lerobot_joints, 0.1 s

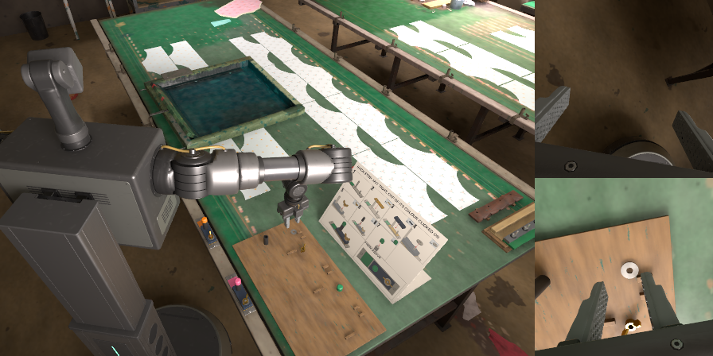R joints 71 69 -115 102 -49 -15 -100, 361 -493 830, 0 0 -100, 63 -77 0, 37. L joints 56 79 -99 117 -17 -26 -71, 429 427 895, 50 -18 -85, 0 -98 20, 110. Torso joints 848. Base. Camera -552 -537 1960, 71 11 -70, 15 -99 -1
{"right_j1.pos": 71.1, "right_j2.pos": 68.8, "right_j3.pos": -114.7, "right_j4.pos": 102.0, "right_j5.pos": -49.2, "right_j6.pos": -14.9, "right_j7.pos": -100.1, "right_grip.pos": 33, "left_j1.pos": 55.6, "left_j2.pos": 78.7, "left_j3.pos": -98.9, "left_j4.pos": 116.6, "left_j5.pos": -17.4, "left_j6.pos": -25.7, "left_j7.pos": -71.4, "left_grip.pos": 100, "t1.pos": 847.8, "forward.pos": 0.0, "left.pos": 0.0, "turn_left.pos": 0.0}

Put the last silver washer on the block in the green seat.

{"right_j1.pos": 71.3, "right_j2.pos": 68.7, "right_j3.pos": -114.8, "right_j4.pos": 101.7, "right_j5.pos": -49.4, "right_j6.pos": -14.5, "right_j7.pos": -102.5, "right_grip.pos": 33, "left_j1.pos": 55.6, "left_j2.pos": 78.7, "left_j3.pos": -98.9, "left_j4.pos": 116.6, "left_j5.pos": -17.5, "left_j6.pos": -25.7, "left_j7.pos": -71.4, "left_grip.pos": 100, "t1.pos": 847.7, "forward.pos": 0.0, "left.pos": 0.0, "turn_left.pos": 0.0}
